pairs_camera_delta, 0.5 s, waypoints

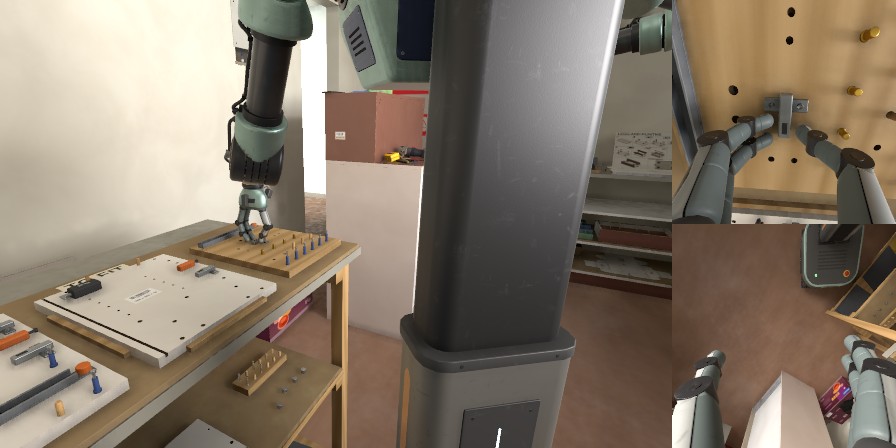R 495 -164 938, 0 96 29, -99 5 -16, 126, tips 0 -75 146, 12 74 147, -12 74 147. L -236 38 1057, -3 95 31, 88 17 -44, 24, tips 0 21 145, 12 -20 146, -12 -20 147. Base. Camera 393, 0 -96 -29

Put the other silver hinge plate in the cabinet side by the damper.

R: position x=+0 y=+1 z=+0 rotation rx=+0.0 ry=+0.0 rz=+0.1 | L: position x=+0 y=+4 z=+1 grip=-16 thumb thumb_x=+0 thumb_y=-8 thumb_z=+0 index index_x=+0 index_y=+9 index_z=+0 middle middle_x=+0 middle_y=+9 middle_z=+0 | base forward=+0 left=+0 turn_left=+0.0
